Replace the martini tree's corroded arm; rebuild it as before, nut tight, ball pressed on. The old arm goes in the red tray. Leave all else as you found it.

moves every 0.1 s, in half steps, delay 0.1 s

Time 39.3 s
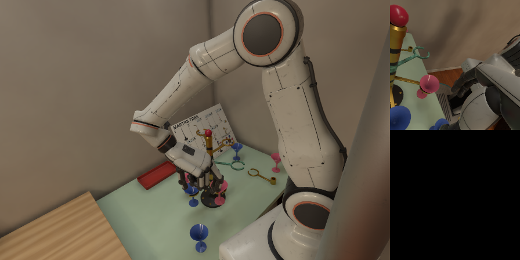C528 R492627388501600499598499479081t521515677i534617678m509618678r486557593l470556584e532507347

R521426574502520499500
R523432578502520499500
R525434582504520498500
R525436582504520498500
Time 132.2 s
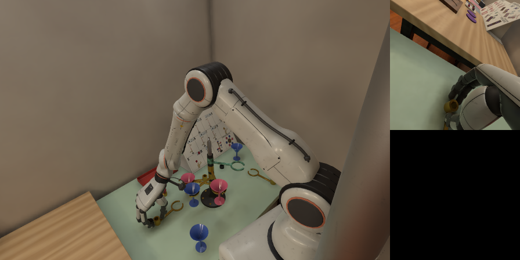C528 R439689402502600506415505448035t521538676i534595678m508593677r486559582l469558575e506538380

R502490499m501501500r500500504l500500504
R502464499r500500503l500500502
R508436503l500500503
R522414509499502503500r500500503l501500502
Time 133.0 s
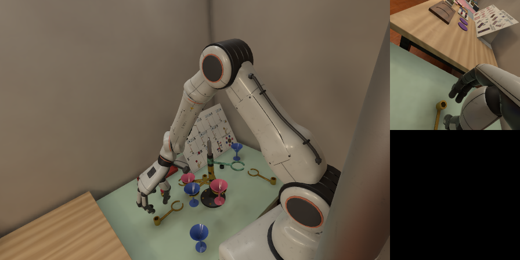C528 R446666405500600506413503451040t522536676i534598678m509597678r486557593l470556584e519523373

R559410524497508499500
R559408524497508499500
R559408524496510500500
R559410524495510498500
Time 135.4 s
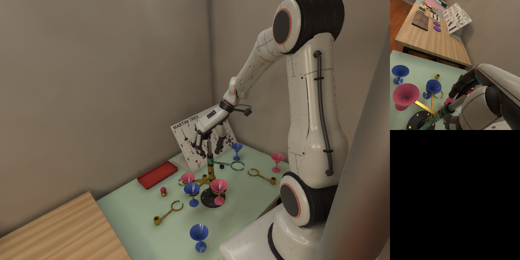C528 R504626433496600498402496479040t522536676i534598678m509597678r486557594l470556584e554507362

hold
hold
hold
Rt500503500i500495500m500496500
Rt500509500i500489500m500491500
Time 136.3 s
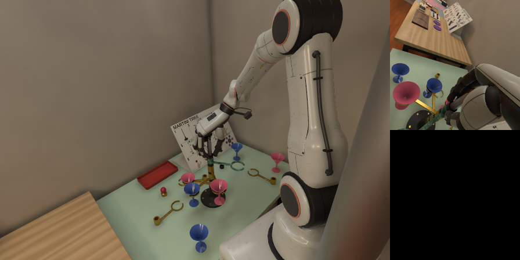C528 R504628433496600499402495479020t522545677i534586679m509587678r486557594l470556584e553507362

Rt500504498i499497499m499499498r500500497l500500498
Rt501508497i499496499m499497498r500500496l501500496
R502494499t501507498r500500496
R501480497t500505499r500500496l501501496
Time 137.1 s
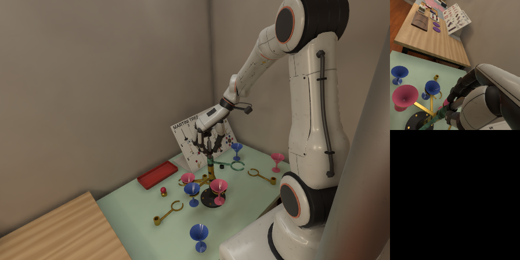C528 R504621433495600500402495479019t521545676i534584678m509586677r486557587l470557578e554506358

R500440500t501507498i499496499m500496499r499501496l500501497
R500440500t501508498i499495499l500501497
R501442497t501509498r499501497l500501497
R502452499r500502498
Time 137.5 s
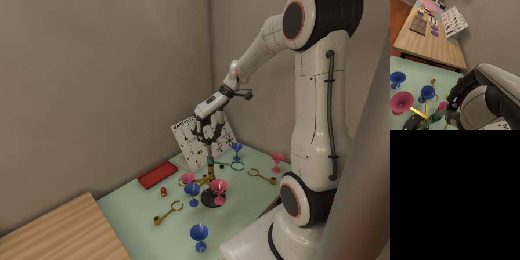C528 R504608433496600500402496479019t521545676i534584678m509586678r486558582l469559574e555504352

R502466499i499495498
R500484500r500502499
hold
Rt500506498i499497499m500497499r499502499
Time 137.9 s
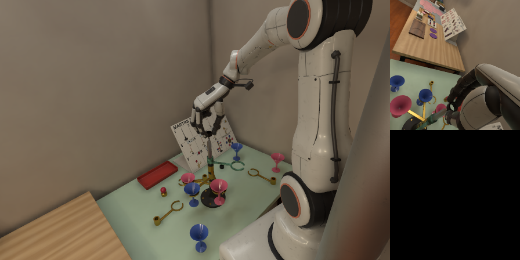C528 R504601433496600500402496479018t521546676i534584678m509586678r486560580l469559573e556504350

hold
R503494501
R501484506
R497480521500502500500
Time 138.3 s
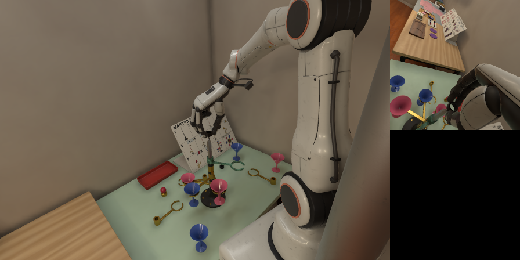C528 R504600433496600499402496479019t521545676i534584678m509586678r485561580l469559573e556504350

R494486547500506500500
R493502563500510500500
R498520563501510502500
R508538552503510501500t501507499i499496499
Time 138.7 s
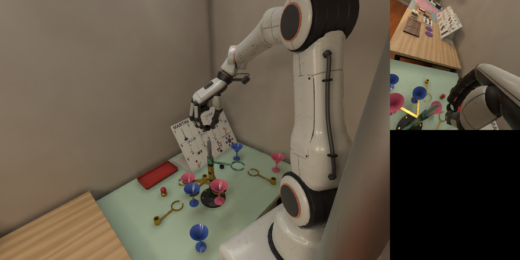C528 R503598442496600499402496483019t521545676i534584678m509586678r485561580l469559573e555505356

R520560537503512501500t501509498m500496499
R529580522503512501500i499495499
R534590514504512500500m500496498
R536594514504514500500
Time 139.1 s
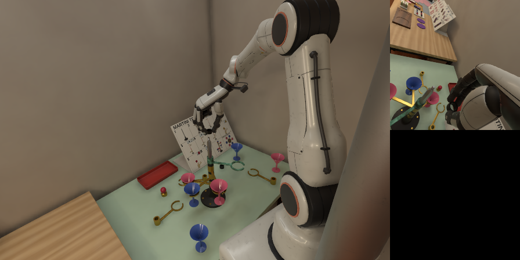C528 R506611451495600499401495491019t521546676i533584678m509586678r485561580l469559573e554509366

R537596513504514500500
R538596515504512500500
R536594514504512500500
R536594514504512500500
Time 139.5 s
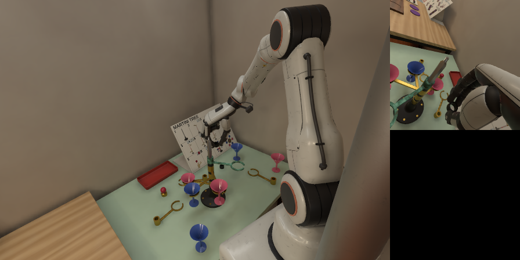C528 R514631455495600501400495500019t521545676i533584679m509586677r485561580l469559573e556512374

R536594514504512500500
R538596515504514500500
R536594514504514500500
R537594513504512498500
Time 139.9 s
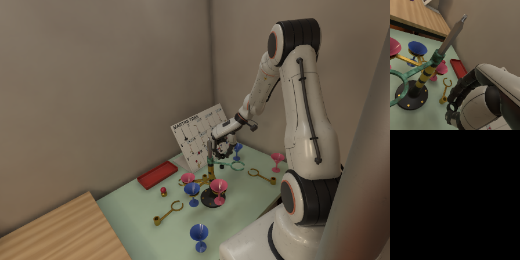C528 R521652459495600503401495510019t521545676i533584679m509586677r485561580l469559573e558519385

R536594514504512498500
R533594513504512500500
R529590508504510500500
R521582505504508498500
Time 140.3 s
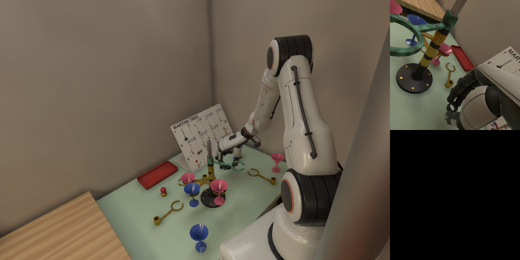C528 R528673463495600504402494519019t521545676i533584679m509586677r485561580l469559573e562529396

R510568502
R504552498
R501532497
R501516497
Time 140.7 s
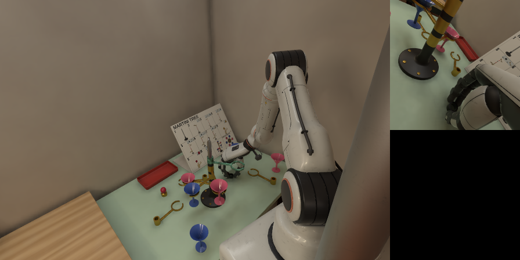C528 R531688465496600505403495522019t521545676i533584679m509586677r485561580l469559573e564539404

hold
hold
R498506496501500502500t500507498
Rt500503499i500498499m500498499
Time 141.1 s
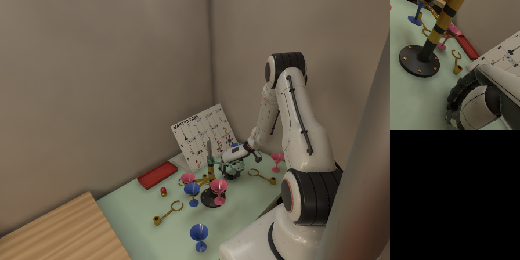C528 R531690465496600505403495522018t521546676i533584679m509586677r485561580l469559573e564540405

Rt501500500i500501500m500501500
Rt500499500
Rt500498500i500502500m500502500
Rt500497500i500502500m500502500
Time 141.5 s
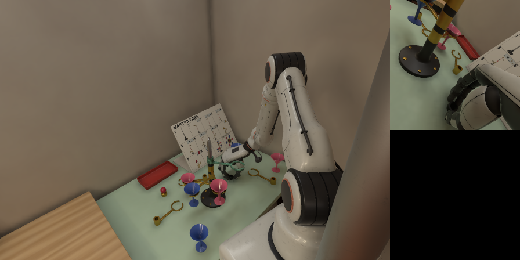C528 R531690465496600506403495522020t521545676i534586679m509588678r485561580l469559573e564540405

Rt500494501i500505500m500505500r500500501l500500501
Rt500488501i500512499m500509500r500500504l500500504
Rt500486501i500512499m500507500r500497508l500499505
Rt500484501i500506499r500498505l501497508
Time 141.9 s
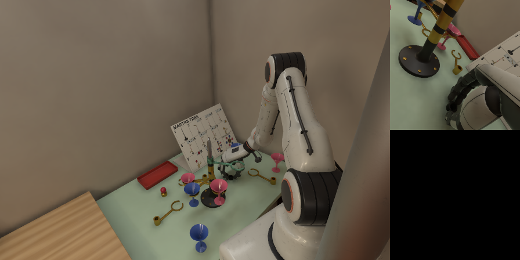C528 R531690465496600506403495522027t521544675i534592678m509593678r485561581l469559574e564540405

R503502496t500485502i500501500r500497508l501497506
R502486495t500487502r500498507l501499503
R498462496i500499500r500498505l501500502
R487432495500498500500t500502500i500499500r500500503l501500502
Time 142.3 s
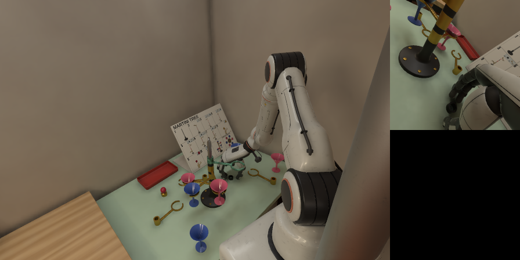C528 R531689465496600505403495522048t521528677i534598678m509597678r486557591l469556582e564539404

R472410489497496499500t500509500
R462404485497496499500l500500502
R454408485498496496500t500506500l500499501
R451410482496494497500
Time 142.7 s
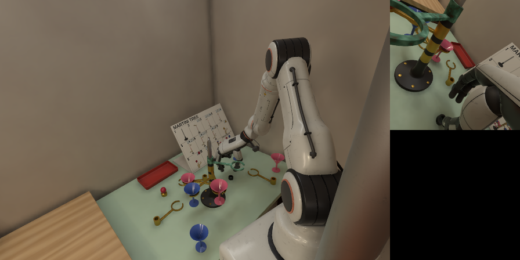C528 R526672463496600505402495520043t521533677i534597678m509597678r486557594l470556584e560528395

R453410481496494497500
R456408479496494497500
R457406477496494497500
R463408471497494499500
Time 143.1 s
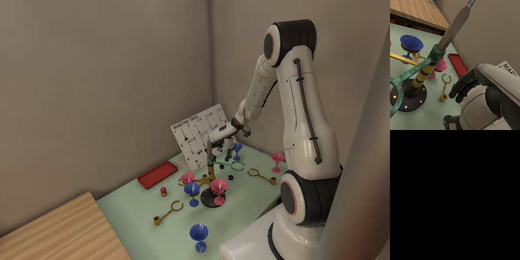C528 R516652459499600504401498516041t521535677i534597678m509597678r486557594l469555584e555517382

R468408467497494499500
R472406462495494498500
R477406458495494498500
R481406453496494497500
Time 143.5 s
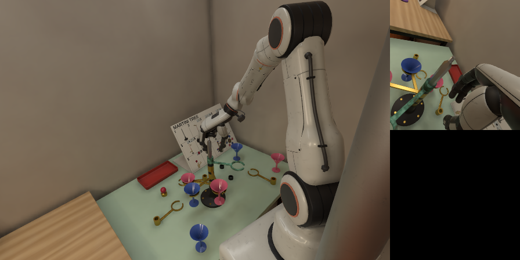C528 R509632452500600503401500512041t521535677i534597678m509597678r486557594l469555584e554509368

R487408451496494497500
R489410450496494497500
R491412451495494498500
R493426454495496498500
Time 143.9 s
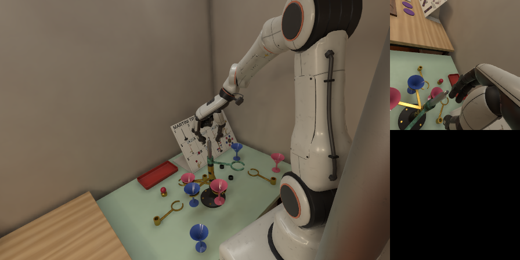C528 R506613441502600502400502508041t521535677i534597678m509597678r486557594l469555584e555504351

R494448465496496497500
R497482475
R497514486
R499548494
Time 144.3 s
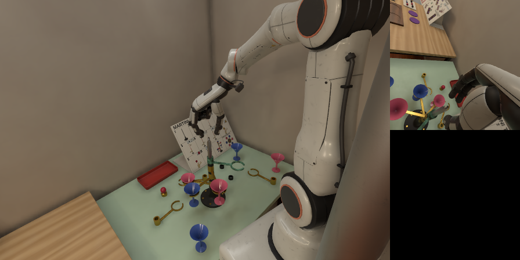C528 R504602433504600501400504505041t521535677i534597678m509597678r486557594l469555584e557502341

R501570497497498499500
R502582499
R500584500
R500580500
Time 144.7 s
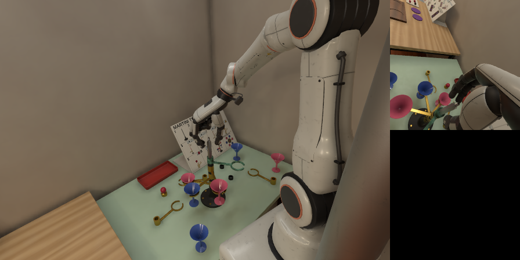C528 R504615433505600499400505504041t521535677i534597678m509597678r486557594l469555584e555503348

R501572497
R501556497
R501538497
R502516499
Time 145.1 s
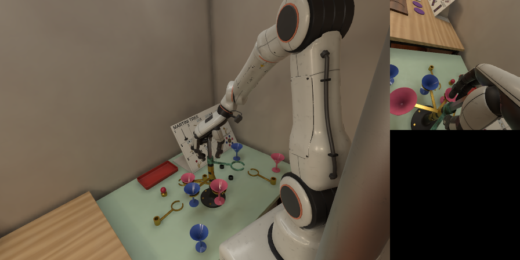C528 R504631433505600499400505504041t521535677i534597678m509597678r486557594l469555584e553505356

hold
hold
hold
hold
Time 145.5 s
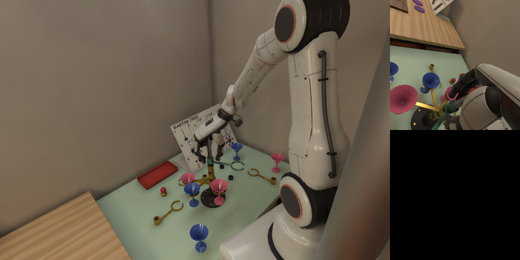C528 R504634433504600500400504504041t521535677i534597678m509597678r486557594l469555584e553506357

Rt500505499i500497500m500496500
Rt500511499i500491500m500490500
Rt500512500i500489500m500488500
Rt500510500i500489500m500489500
Rt500500501i500495500m501500500
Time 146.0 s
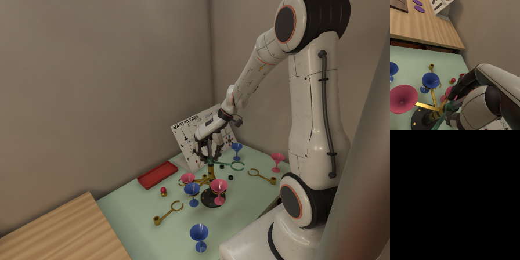C528 R504634433504600500400504504022t521545677i534588678m509588678r486557594l469555584e553506357

Rt500502499i499500500m500498499
Rt501512496i499497498m500493497r500500497l501501498
Rt502519494i498493497m499490496r500500496l501501496
R502494499r500500496l502501496
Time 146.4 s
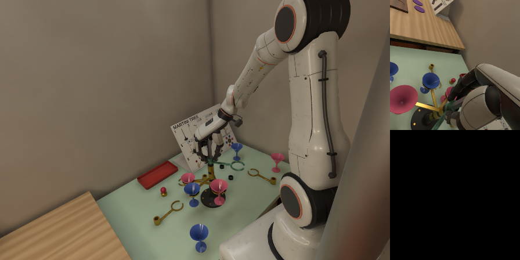C528 R504634433504600500400504504020t522546676i534586678m509587678r486557592l470556583e553506357

R502480499t501517495i499493498m499490496r500500496l501501496
R500464500t501519495i499492498m500489496r500500496l501501497
R500448500t501521493i499491497m500488495r500501496l500501497
R500436500t501524492i498490497m499486494r500501496l500501497
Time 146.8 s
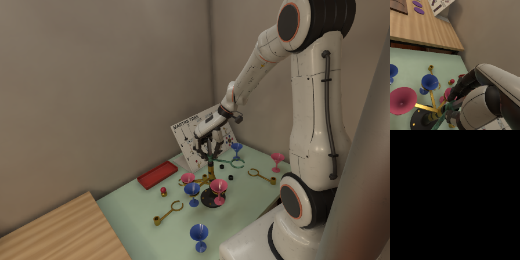C528 R504629433504600500400504504018t522547676i534585677m509587678r486557587l470557578e554505355

R502434499r500501496l500501497
R503434501i498491497r500501496l500501497
R501434502t501523492r500501496l500501497
R501434502
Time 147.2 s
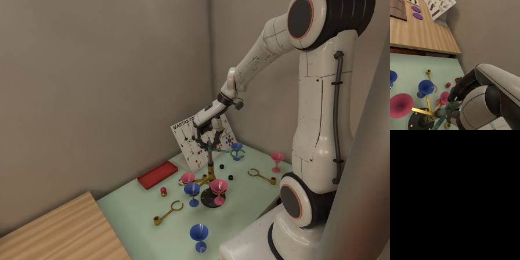C528 R504615432504600500400504504017t522547676i534584677m508587678r486558583l469558574e555503348

R501434502m500486494r499502498
R501438502
R501448502
R502462499t500521493i498492497m500487494r500502499
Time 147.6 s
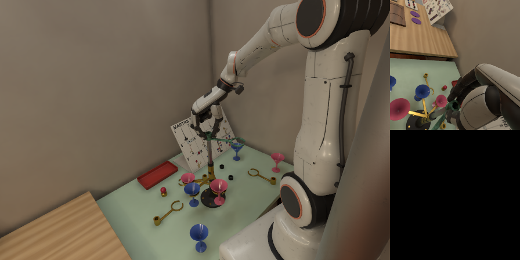C528 R504602432504600500400504504017t522547676i534584677m508587678r486560580l469559573e557502342

hold
Rt500523492i498491497m500486494
hold
hold
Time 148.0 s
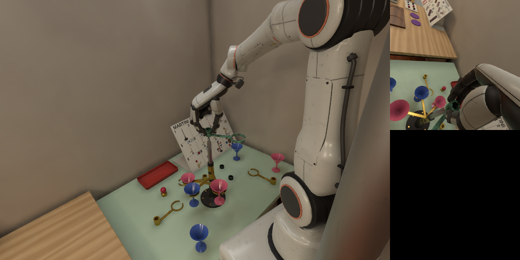C528 R504599432504600500400504504017t522547676i533584677m509587678r486561580l469559573e557502341

R491484500500504500500
R479472503500510500500
R457470508498520501500
R436478511498528501500
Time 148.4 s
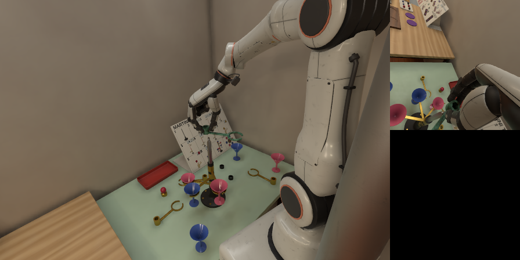C528 R501595433504600499401504509017t522547676i533584677m509587678r486561580l469559573e557502340

R419480513498534501500
R415480513499538503500
R414480516501538502500
R417482517501538502500
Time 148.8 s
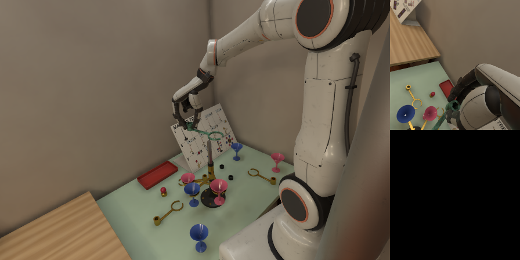C528 R484592436504600495406505534017t522547676i533584677m509587678r486561580l469559573e555502340

R420488519502538504500
R427498520502538504500
R436508520502538504500
R443516524503538505500
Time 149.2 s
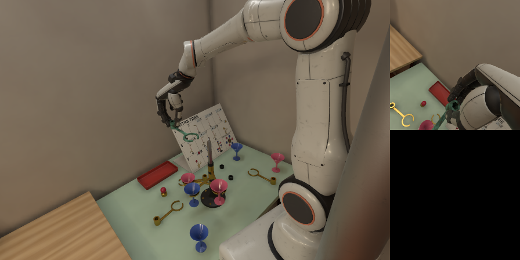C528 R467591440502600493420506560017t522547676i533584677m509587678r486561580l469559573e551503344

R451526527503536505500
R457536530502538504500
R465544533502538504500
R472554534504536503500
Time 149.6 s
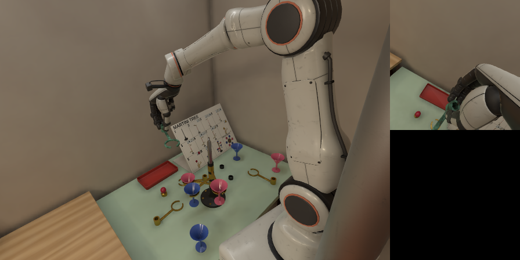C528 R456598446498600493440505580017t522547676i533584677m509587678r486561580l469559573e545505349

R481564534504536503500
R485572537502538504500
R488576539502538504500
R488578539504538503500
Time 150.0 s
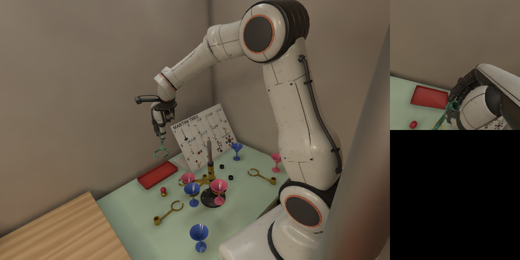C528 R451612454494600494465504594017t522547676i533584677m509587678r486561580l469559573e537508357

R490578538503538501500
R490578538503538501500
R491576540504538503500
R491576540504538503500
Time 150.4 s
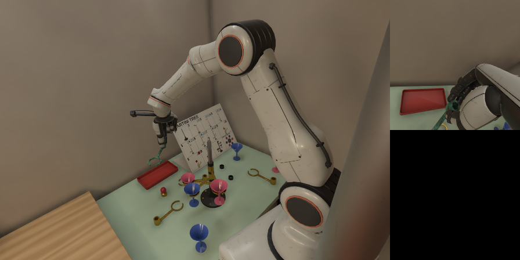C528 R448630463491600496493503600017t522547676i533584677m509587678r486561580l469559573e526515366

R490576538503538501500t499523492i499492497
R488578539503538501500
R488580539504538503500
R490578538504538503500
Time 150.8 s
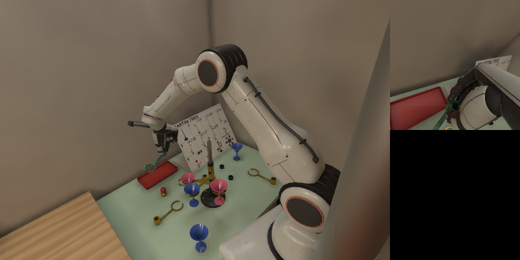C528 R444647472489599500522502598017t521547676i534584677m509587678r486561580l469559573e514527376

R491578540501538502500
R491578540501536502500
R490580538504538503500
R489576537504536503500
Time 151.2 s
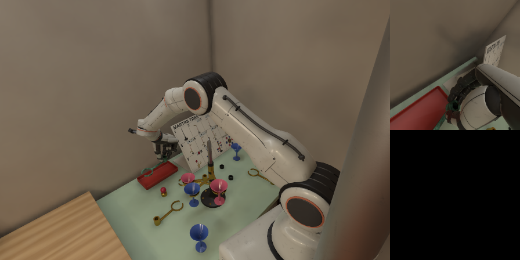C528 R441664481488599503548503588017t521547676i534584677m509587678r486561580l469559573e504545385

R493562530502530504500
R495544522501522502500
R499520512
hold
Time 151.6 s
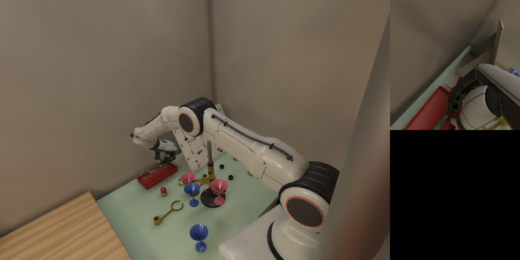C528 R439677487488599506565503576017t521547676i534584677m509587678r486561580l469559573e497565390

R502496499501500502500
R502496499
R502498499501498502500
R502508499503490501500
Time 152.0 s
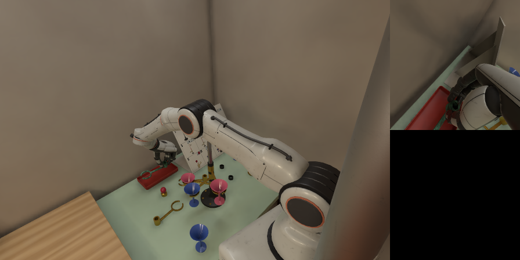C528 R439677487488599507565503576017t521547676i534584677m509587678r486561580l469559573e497566391

R501520497504482498500
R501532497502486499500
R501536497t501523492i499493498m499485493
R502530499
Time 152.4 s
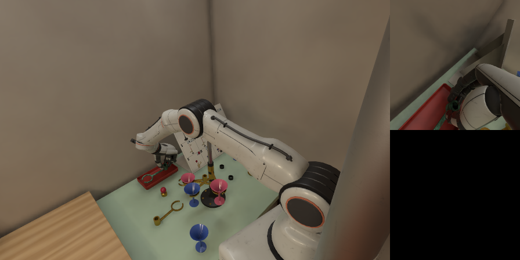C528 R439682487488599507557501582017t521547676i534584677m509587678r486561580l469559573e497566391

R502518499
R502506499
hold
hold
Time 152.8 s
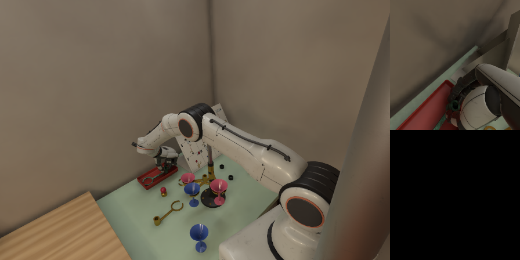C528 R439687487488599507558501582017t521548676i534583677m508587678r486561580l469559573e496570391

hold
hold
hold
R504496498
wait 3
Rt501511497i499497499m500492497
Rt500499500i500499500m500499500
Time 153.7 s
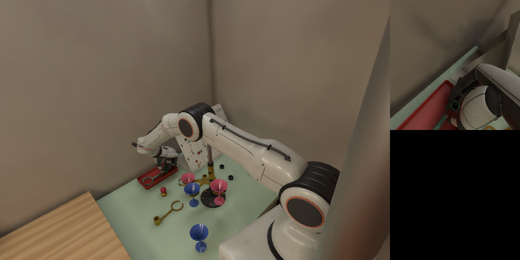C528 R439686487487599507558501582017t521547676i534583677m508587678r486561580l469559573e496569391

Ri500501500m500501500
Rt500499500i500502500m500502500
Rt500499500i500503500m500502500
Rt500498500i500503500m500503500
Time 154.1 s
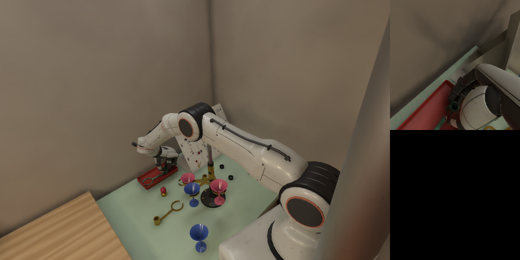C528 R439686487487599507558501582021t521545676i534585677m508590678r486561580l469559573e496569391

Rt500491500i500509501m500508500r500497504l500499502
Ri500510501r500498504l501497508
Rr500497509l500499506
Rr500500506l501499503
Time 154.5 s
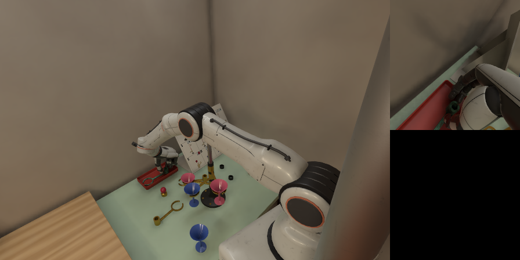C528 R439686487487599507558501582038t521537677i534595678m508597678r486559584l469557577e496569391

Ri499501500m501500499r500499504l501500502
Rr500500503l501500502
R502484499r500500503l500500502
R504462498r500500503l500500502
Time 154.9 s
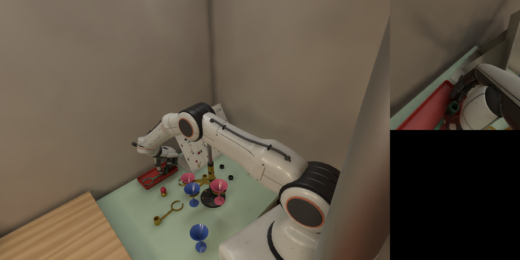C528 R439686487487599507558501582040t521536676i533596678m509597678r486558590l469557581e496569391

R508438489500504500500r500500503l500500502
R517422471499510498500r500499502l500500502
R525418452497516499500r500499502l501500502
R533424437497522499500l501499501
